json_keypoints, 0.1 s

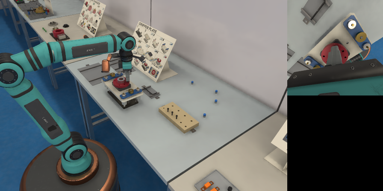R 435 56 989, 0 0 -100, -28 -96 0, 0. Base. Camera 110 -1021 1700, 29 75 -59, 93 -37 -1
{"arm": {"points": [434.5, 55.4, 1109.0, 437.3, 65.5, 989.0, 431.8, 46.3, 988.9]}, "base": [0.0, 0.0, 0.000]}

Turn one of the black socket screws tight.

{"arm": {"points": [434.4, 55.5, 1102.9, 436.1, 65.3, 982.9, 432.2, 45.7, 982.9]}, "base": [0.0, -0.2, 0.000]}
